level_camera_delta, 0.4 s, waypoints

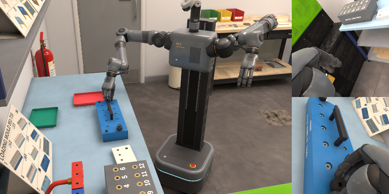R -218 851 1618, -1 100 0, -34 0 -94, 24, tips 18 28 123, 26 69 124, 6 68 125, -13 42 57. L 504 598 1351, 0 100 1, 39 -1 92, 96, tips 17 13 122, 29 -106 123, 6 -107 125, -18 -107 121. Base. Camera 928, 0 46 89, 100 -1 0

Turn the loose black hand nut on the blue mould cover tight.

R498501499500589500485t501510498i500496499m500494498r500500500 L499500499 B500500500
